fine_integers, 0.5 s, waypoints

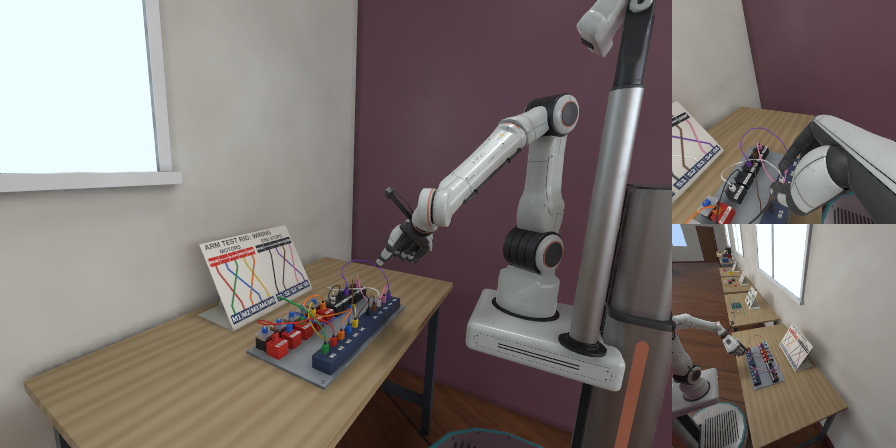R 441 154 247, 61 2 -79, 4 -100 0, 9, tips 21 45 177, 22 88 178, 9 62 105, -14 57 94, -30 55 85. Base. Camera 69 1027 533, 52 -83 -19, -85 -53 2
44141,15413,24701,-29660,-604,-10090,878,2125,4484,17655,2186,8811,17805,919,6172,10491,-1428,5700,9418,-3031,5525,8476,0,0,0

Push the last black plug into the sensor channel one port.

done
